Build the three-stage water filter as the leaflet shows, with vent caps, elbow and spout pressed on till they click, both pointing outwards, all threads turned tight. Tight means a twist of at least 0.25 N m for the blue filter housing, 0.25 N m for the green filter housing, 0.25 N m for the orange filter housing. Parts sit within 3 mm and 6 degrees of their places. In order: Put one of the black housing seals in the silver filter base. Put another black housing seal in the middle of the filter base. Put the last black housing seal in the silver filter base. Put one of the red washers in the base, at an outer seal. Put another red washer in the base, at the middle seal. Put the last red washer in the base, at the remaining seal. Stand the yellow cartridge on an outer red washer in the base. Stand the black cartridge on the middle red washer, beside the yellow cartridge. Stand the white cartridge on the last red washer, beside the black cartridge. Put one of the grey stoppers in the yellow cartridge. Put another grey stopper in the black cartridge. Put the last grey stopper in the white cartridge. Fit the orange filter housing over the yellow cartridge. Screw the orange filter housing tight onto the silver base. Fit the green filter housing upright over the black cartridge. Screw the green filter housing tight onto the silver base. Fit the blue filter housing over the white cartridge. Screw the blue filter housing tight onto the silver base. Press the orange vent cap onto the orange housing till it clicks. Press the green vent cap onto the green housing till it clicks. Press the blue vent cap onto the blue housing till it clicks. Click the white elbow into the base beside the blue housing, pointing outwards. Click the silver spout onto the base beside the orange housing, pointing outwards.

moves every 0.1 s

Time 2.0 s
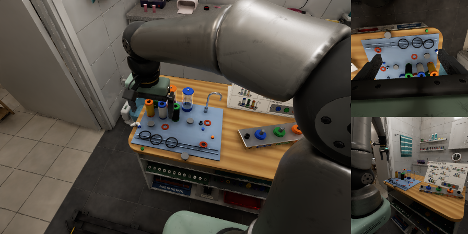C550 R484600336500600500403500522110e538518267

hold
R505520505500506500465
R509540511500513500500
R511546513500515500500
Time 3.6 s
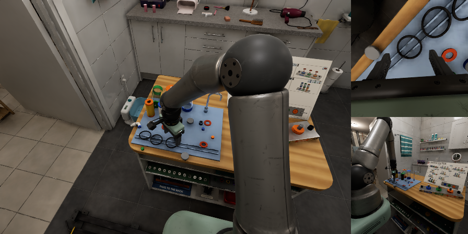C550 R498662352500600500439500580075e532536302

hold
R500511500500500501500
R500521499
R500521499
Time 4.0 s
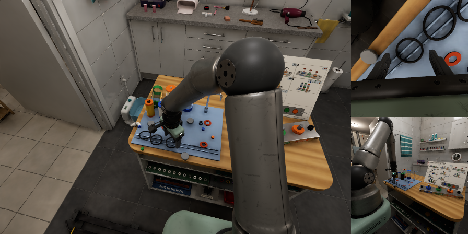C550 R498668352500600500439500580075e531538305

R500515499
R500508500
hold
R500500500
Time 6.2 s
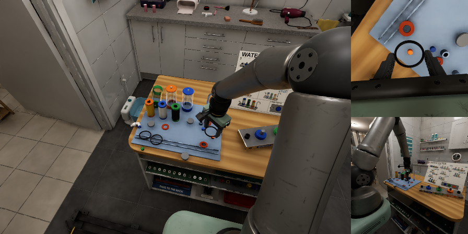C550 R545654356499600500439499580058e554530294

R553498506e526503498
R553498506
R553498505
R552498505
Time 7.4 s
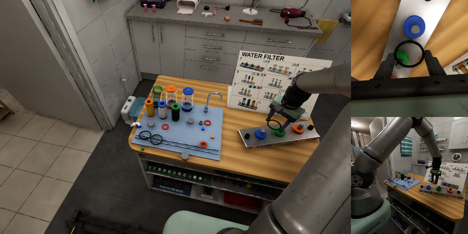C550 R616651364499600500439500580058e586541294

R552498505
R553499505
R553499505
R550503505
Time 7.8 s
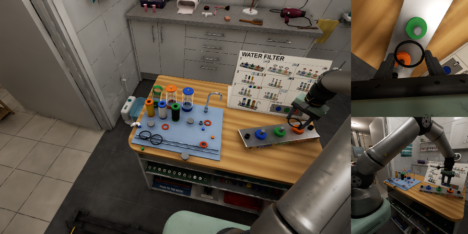C550 R640650366499600500439500579058e597550296

R543513505
R530515503
R513508501
R502501500
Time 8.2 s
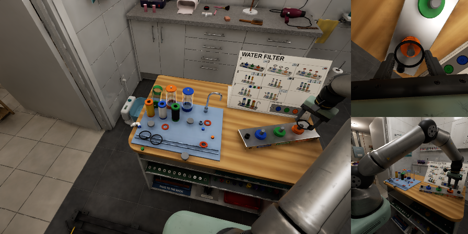C550 R651655367499600500439500580058e604560299

hold
hold
R499512503493500495500
R498523505488500491500
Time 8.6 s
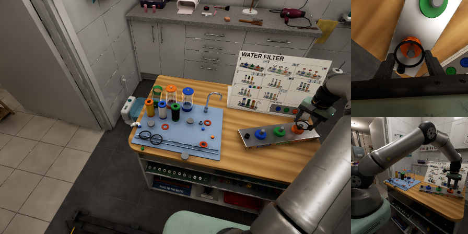C550 R650658368504600493440508579058e603561301

R497522504491500494500
R500511499
R502505498
R501503499
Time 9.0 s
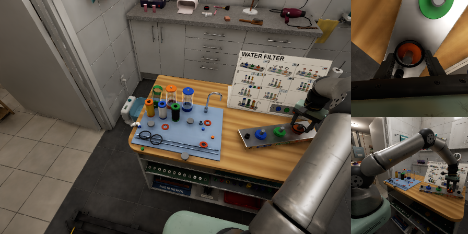C550 R650663368508599488440514579058e601566307

R500504499503500501500
R500506499505500503500
R500508500507500506500
R500509501508500506500
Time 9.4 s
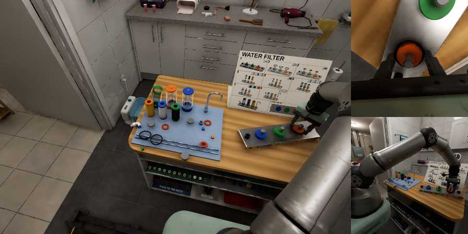C550 R650666367502600497440504580058e604565304

R500506500505500504500
hold
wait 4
R501500500
hold
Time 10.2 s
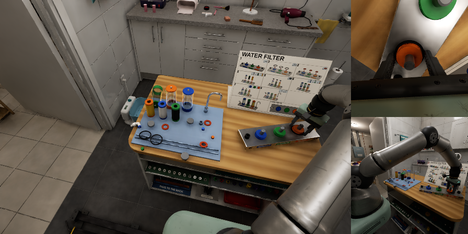C550 R651667367499600499439500580058e606566302

hold
hold
R500500500500500500511
hold
hold
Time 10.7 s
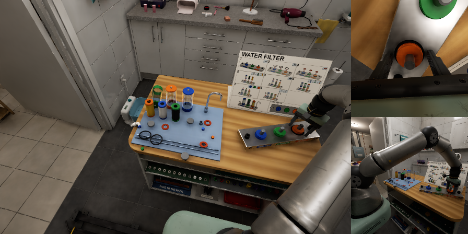C550 R651667367499600499439500580069e606566302

hold
R499488500500499500500
R499466500500497500500e497484490
R491455499500494500500
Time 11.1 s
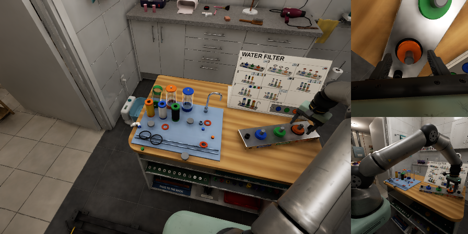C550 R650660367500600500438500578069e605563300

R477460498500489500500
R462474498500486500500
R453489497500487500500
R449499497500488500500
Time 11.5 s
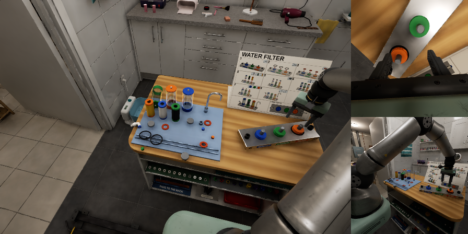C550 R635648366500600500425500566069e597549295

R447502497500489501500
R448503496500489501500
R448503496500489500500
R447502496500489500500
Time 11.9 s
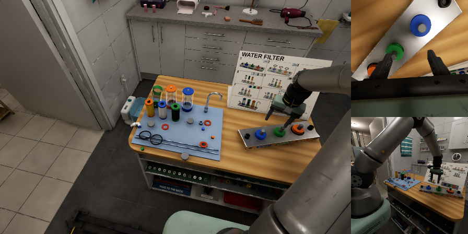C550 R612649365500600500414500551069e587541293

R447502497499489500500e484489498
R448503497499489500500e485491499
R448503496500489501500e482491500
R447502496500489501500e481492501
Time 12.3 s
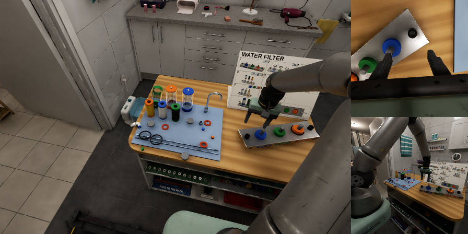C550 R588651363500600500407500536069e579536292

R448502497500489500500
R448503497500488500500
R448503496500488501500
R448503496500489501500
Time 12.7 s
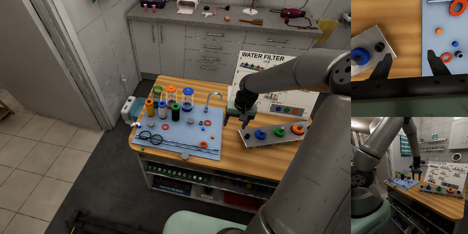C550 R565652362500600500402500518069e571534294

R448502497500489500500
R447502497500489500500
R447503496500489500500
R448503496500489500500e484503509
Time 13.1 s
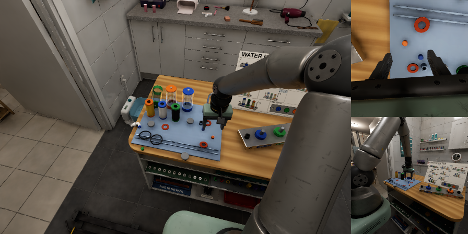C550 R541653360500600500400500501069e561533297

R448503497500489500500
R448502497500489501500
R447502496500489501500
R448503496500489500500
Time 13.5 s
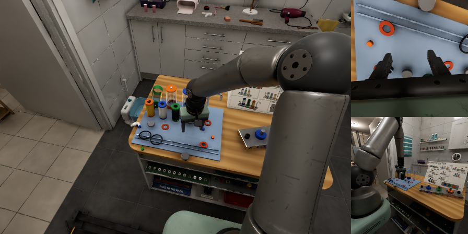C550 R517654358500600500401500484069e553535301

R447503497500488500500
R447503496500488500500
R448503496500489500500
R451508497500489500500
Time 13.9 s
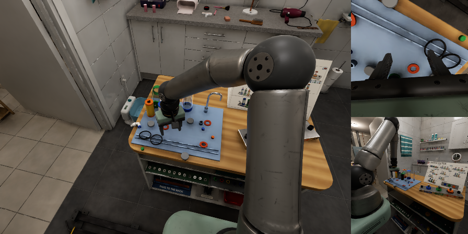C550 R494655357500600500406500467069e542539307

R457516497500488501500e480518518
R470517498500490501500e486516515
R487509499e493507506
R498501500501499500500e499501501
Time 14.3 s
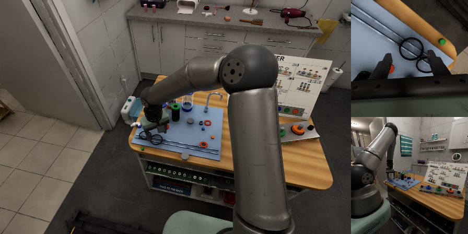C550 R481661356500600499411500454069e535545313

hold
hold
R498512500500500500506
R496523501
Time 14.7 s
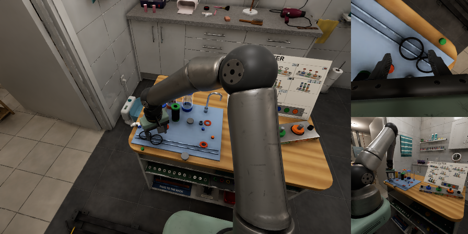C550 R480663356500600500411500454075e535546314

R496523501
R498516500
R500509500
hold
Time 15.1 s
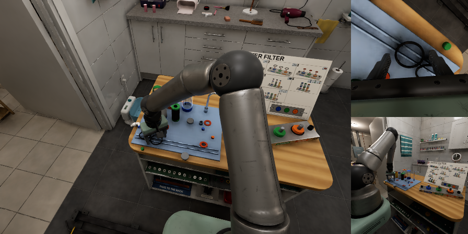C550 R479671356500600500411500454075e532550317

hold
hold
hold
R500500500500500500478
hold
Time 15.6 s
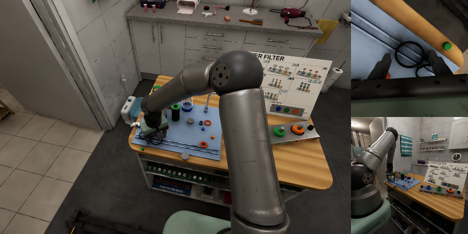C550 R479671356500600500411500454059e532550317

hold
hold
R503487500
R507465500500500500495
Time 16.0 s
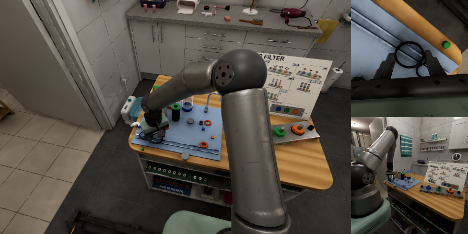C550 R480666356500600500411500454058e533549316

R520459501
R537471502
R549485503
R554493503
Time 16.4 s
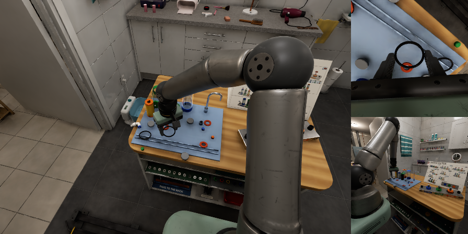C550 R497655357500600500411500454058e544539307

R555497503e532492488
R556498503e532494488
R556498503
R555497503
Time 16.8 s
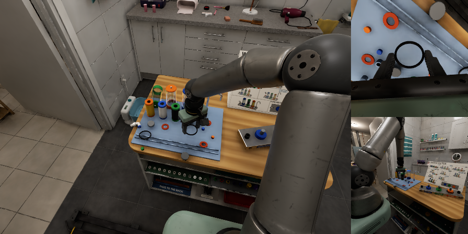C550 R522653359500600500411500454058e557536302

R556498503
R555498503
R555498503
R555497503
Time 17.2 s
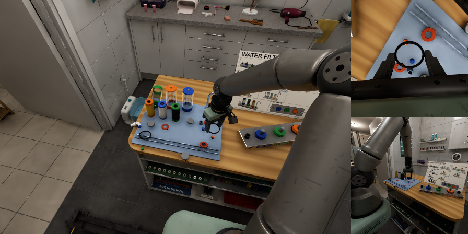C550 R547652360500600500411500454058e568534296

R556497503
R556498503e527504491
R555498503
R555498503
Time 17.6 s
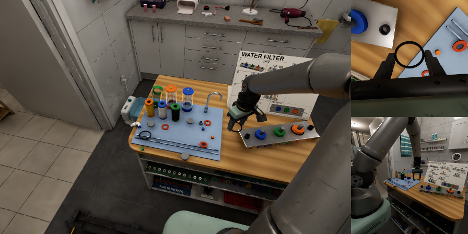C550 R572651361500600500411500454058e580536292

R555498503
R555498503
R555498503
R555498503
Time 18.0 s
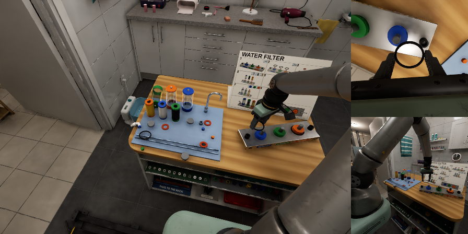C550 R597650362500600500411500454058e590539289

R556498503
R556497503e525516496
R552503503
R545513502
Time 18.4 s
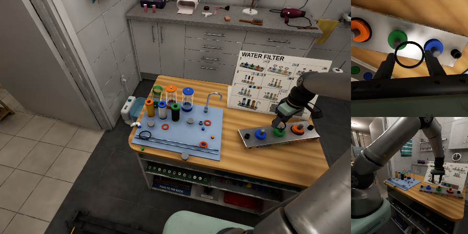C550 R621651364500600500411500454058e600547287

R532515502
R515508501
hold
R499499500
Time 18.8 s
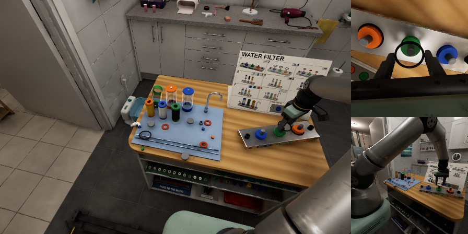C550 R627654364500600500411500454058e604551289

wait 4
R499499501
hold
hold
hold
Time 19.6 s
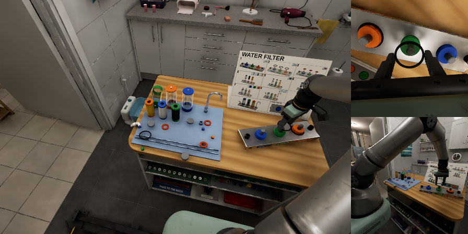C550 R627654364500600500411500454058e604551289

R499515498503500493500
R497528497506500488500
R497522499505500491500
R500511500
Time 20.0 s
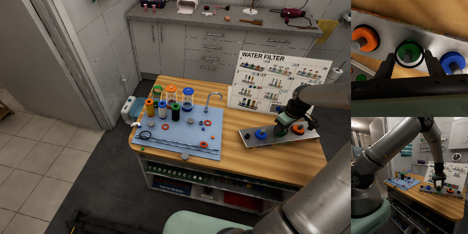C550 R626662364512599506412513455058e600549291

R502505500
R502503501
R501504501499500503500
R500506500498500505500
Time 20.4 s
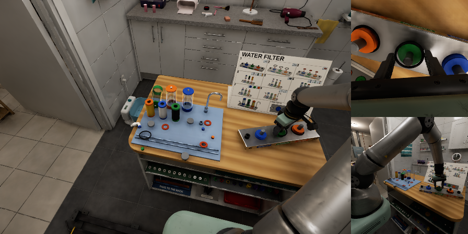C550 R626664364510599505412512454058e602551291

R500509500496500507500
R499509500496500509500
R500506500497500506500
hold
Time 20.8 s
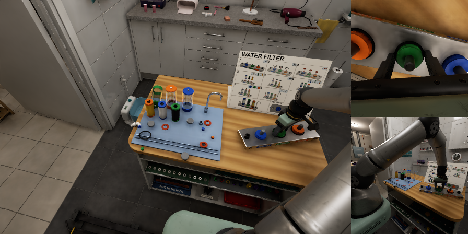C550 R626667364500600500411500454058e606557292

hold
hold
hold
hold
R500500500500500500511
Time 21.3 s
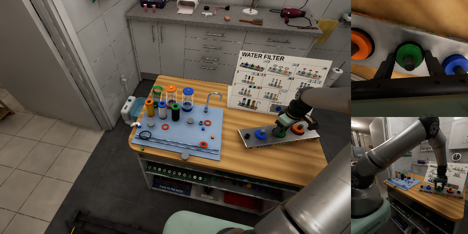C550 R626667364500600500411500454058e607557292

hold
hold
hold
R500488500500501500500
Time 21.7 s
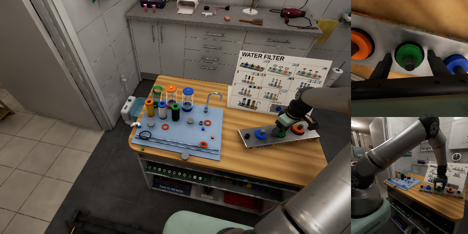C550 R626667364500600500411500454069e607557292

R499466500500502500500
R491455500499503500500
R476460500498506501500e483478492
R462474500497507501500e481481497
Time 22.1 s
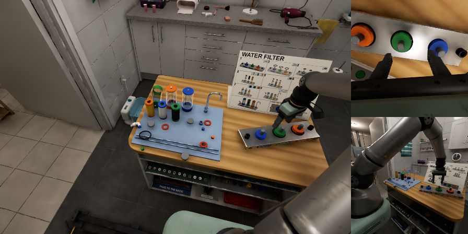C550 R619650364499600498408499461069e601548288

R453490500497507500500
R448500501498506500500
R447503500498506500500
R447503499498506501500
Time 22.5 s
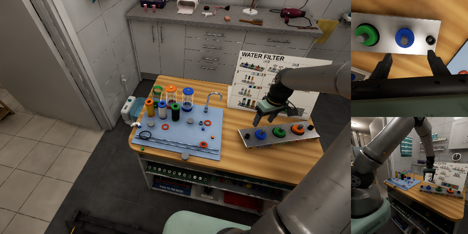C550 R596649364499600495405498470069e590542291

R447503501498506501500
R447503501498506500500
R447503500498506500500e481497510
R447503500498506501500
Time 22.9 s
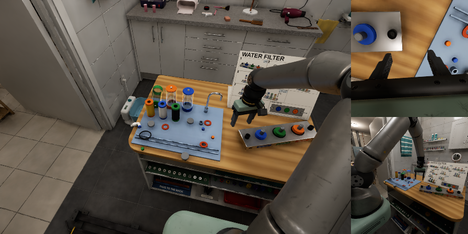C550 R572651364498600492402497479069e581539295

R447503500498506501500
R447503501498506500500
R447503501498505500500
R447503500497505500500
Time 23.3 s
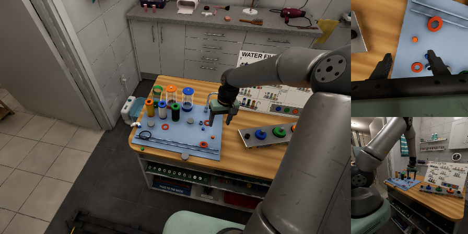C550 R548652364497599489401496488069e571539301

R447502500497506500500
R447503501498506500500e479505514
R448503500498506500500e479507514
R448503500498506500500e477507514
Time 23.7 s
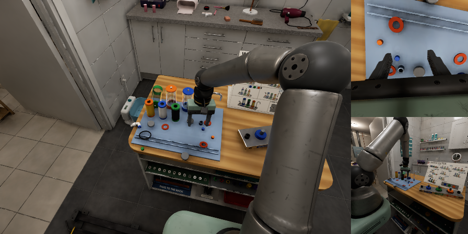C550 R525653364497599485400497498069e560541307

R446503500498506500500e475508514
R447503501498506500500
R448503501498506500500
R447503500498506500500
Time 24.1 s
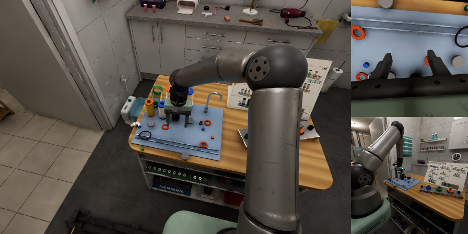C550 R501655365496598482400497508069e548545313

R447503500498505499500
R447503500498505499500
R447503501498506500500
R451508501498506500500e472520512
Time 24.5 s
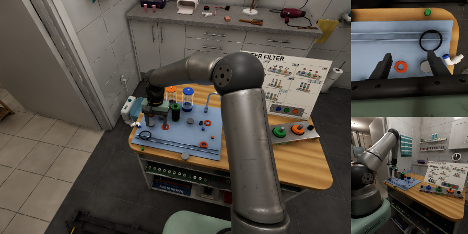C550 R477656365495598479401499516069e534552319

R457517500498506499500e474524513
R470517500499505499500
R487509500500503500500
hold
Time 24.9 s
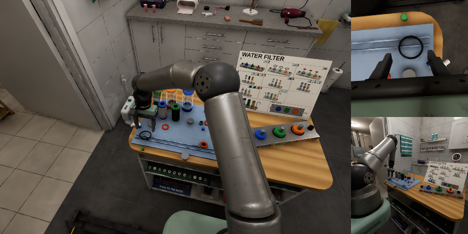C550 R467662365495597478403500523069e525560323

hold
hold
R498511498501500500506
R496522496
